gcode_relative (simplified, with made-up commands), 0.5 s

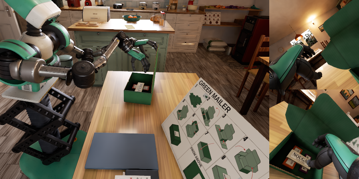R 613 74 964, 10 -2 -100, 98 -18 10, 55, tips 15 12 124, 21 81 126, 4 82 125, -12 82 122, -28 85 109. L 698 266 1000, 68 -21 -70, -68 19 -71, 65, tips 15 -6 124, 21 -87 126, 4 -87 125, -12 -87 122, -27 -88 110. Base. Camera 570 -871 1400, 1 85 -52, 100 0 3

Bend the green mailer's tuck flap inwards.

T1 G91 G1 X1.2 Y-2.5 Z76.4 A-3.8 B-19.8 C0.8 S54.6
T2 G91 G1 X0.0 Y0.0 Z0.0 A0.0 B0.0 C0.0 S65.7
